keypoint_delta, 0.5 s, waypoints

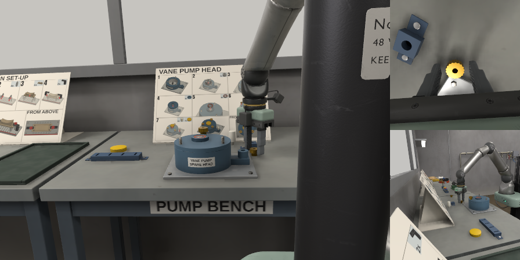R 166 250 810, 0 100 0, 50 0 -86, 44. Camera 272, -1 22 97, 100 4 0

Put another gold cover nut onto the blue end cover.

R500500500522500462478500538
